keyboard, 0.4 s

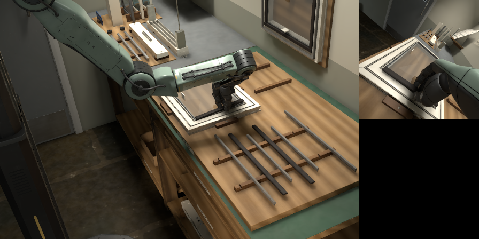R 79 909 1370, 3 100 2, -42 0 91, 11, tips 19 40 149, 31 70 150, 8 71 150, -14 52 68. Base. Camera 979, -6 57 82, 100 10 0

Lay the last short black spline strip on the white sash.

> r2 s2 i1 q1 l2 x11
